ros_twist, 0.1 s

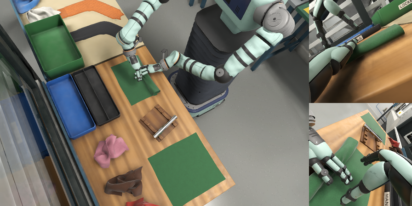R 583 -11 860, 0 0 -100, 6 100 0, 81, tips 13 -11 103, 18 89 104, 3 90 105. L 522 -28 768, 47 -27 -84, -89 -14 -44, 23, tips 46 -88 62, 22 -120 81, 3 -127 88. Base. Camera 900 562 1938, -27 -31 -91, -87 49 8

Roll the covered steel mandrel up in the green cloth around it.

right_twist: {linear: {x: 0.000, y: 0.000, z: 0.000}, angular: {x: 0.00, y: 0.00, z: 0.00}}
right_gripper: {position: 0.081}
right_thumb: {thumb_x: 0.000, thumb_y: 0.000, thumb_z: 0.000}
right_index: {index_x: 0.000, index_y: 0.000, index_z: 0.000}
right_middle: {middle_x: 0.000, middle_y: 0.000, middle_z: 0.000}
left_twist: {linear: {x: 0.000, y: 0.000, z: 0.000}, angular: {x: 0.00, y: 0.00, z: 0.00}}
left_gripper: {position: 0.023}
left_thumb: {thumb_x: 0.000, thumb_y: 0.000, thumb_z: 0.000}
left_index: {index_x: 0.000, index_y: 0.000, index_z: 0.000}
left_middle: {middle_x: 0.000, middle_y: 0.000, middle_z: 0.000}
cmd_vel: {linear: {x: 0.000, y: 0.000}, angular: {z: 0.00}}
